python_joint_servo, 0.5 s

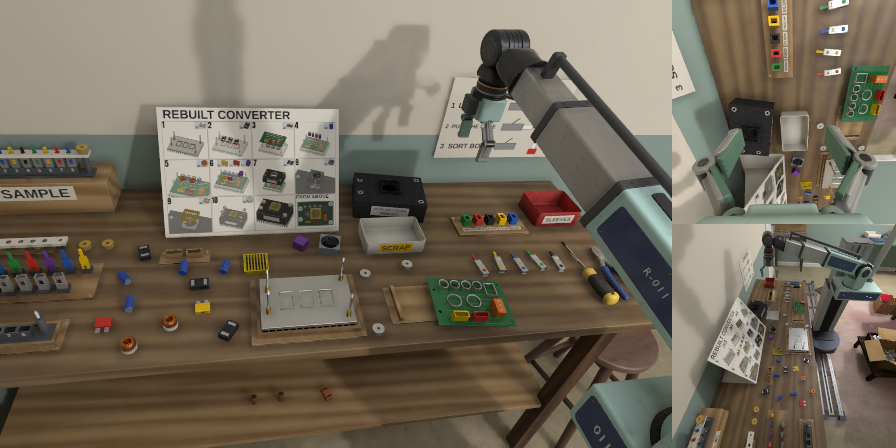R joints 82 104 157 85 0 -104 -82, 141 -675 251, 0 0 -100, 0 100 0, 96. Torso joints 660. Base. Camera 636 153 753, -18 -74 -64, -98 16 9
arm.servo_j([1.437, 1.813, 0.157, 0.085, 0.001, -1.813, -1.436])
arm.gripper.move(0.096)
torso.move(0.660)
base.move(0.000, 0.000, 0.000)

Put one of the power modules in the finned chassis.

arm.servo_j([1.439, 1.813, 0.157, 0.085, 0.001, -1.813, -1.438])
base.move(0.093, 0.000, -0.001)
